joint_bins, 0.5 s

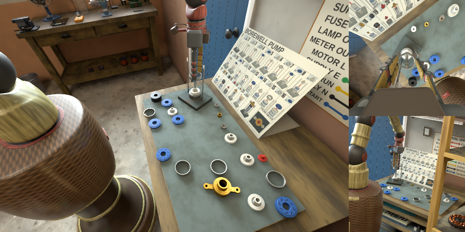R joints 8 22 27 85 0 46 42, 634 -86 167, 0 0 -100, -77 -64 0, 52. Torso joints 299. Base. Camera 218 -561 555, 36 59 -72, 81 -58 -8

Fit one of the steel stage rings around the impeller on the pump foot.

128 144 137 124 128 107 128 91 128 128 128 128
